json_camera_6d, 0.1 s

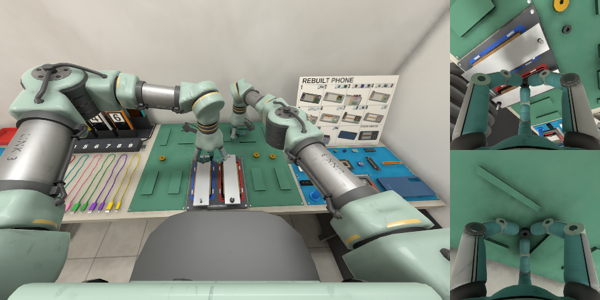R 62 -71 762, 0 67 75, -100 6 -5, 22, tips 0 -20 132, 16 10 132, -17 9 132. L -50 34 553, -1 66 75, -3 -75 66, 12, tips 0 14 132, 12 -7 132, -12 -7 132. Base. Head 0 48. Camera 521, 0 -67 -75
{"right": {"position": [0.062, -0.071, 0.762], "rotation": [0.075, 0.744, -0.664, -0.997, 0.055, -0.051], "gripper": 0.022, "thumb": [0.000, -0.020, 0.132], "index": [0.016, 0.010, 0.132], "middle": [-0.017, 0.009, 0.132]}, "left": {"position": [-0.050, 0.034, 0.553], "rotation": [-0.999, 0.021, -0.026, -0.033, -0.749, 0.662], "gripper": 0.012, "thumb": [0.000, 0.014, 0.132], "index": [0.012, -0.007, 0.132], "middle": [-0.012, -0.007, 0.132]}, "base": [0.000, 0.000, 0.000], "head": [-0.001, 0.837]}

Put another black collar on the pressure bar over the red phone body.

{"right": {"position": [0.062, -0.071, 0.763], "rotation": [0.075, 0.744, -0.664, -0.997, 0.055, -0.051], "gripper": 0.022, "thumb": [0.000, -0.020, 0.132], "index": [0.017, 0.009, 0.133], "middle": [-0.017, 0.009, 0.132]}, "left": {"position": [-0.065, 0.085, 0.507], "rotation": [-0.999, 0.019, -0.027, -0.033, -0.744, 0.667], "gripper": 0.000, "thumb": [0.000, 0.012, 0.130], "index": [0.008, -0.005, 0.130], "middle": [-0.008, -0.005, 0.130]}, "base": [0.000, 0.000, 0.000], "head": [0.000, 0.837]}
